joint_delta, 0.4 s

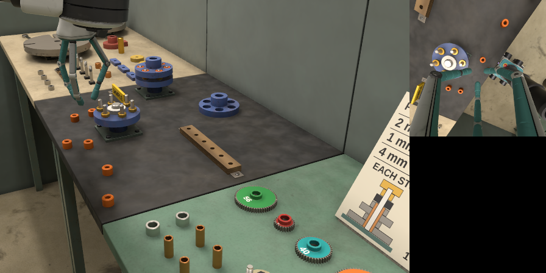R joints 82 31 -92 128 81 -90 -83, 421 -11 124, 0 0 -100, -100 -1 0, 35, tips 0 -24 199, 21 12 199, -21 12 200. Torso joints 436. Base. Camera 178 -1050 524, 44 78 -44, 88 -48 1

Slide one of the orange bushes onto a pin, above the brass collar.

R441533449499409539479499t500500500i500500500m501500499 B500500500
